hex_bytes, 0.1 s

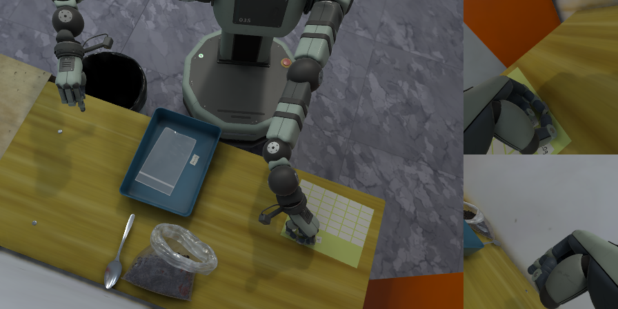R -299 869 418, 10 77 -62, 2 -63 -78, 0, tips 18 37 68, 14 40 104, 5 37 62, -8 34 56. L 238 1016 133, -10 95 -31, -87 6 48, 0, tips 15 -30 91, 15 -49 92, 5 -35 61, -8 -34 56. Camera 1715, 6 94 33, 100 -7 0

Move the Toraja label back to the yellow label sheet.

800800800800800800FFF800800800800800800800800800800800800800800800800800800F30800800800800800800800800800800800800
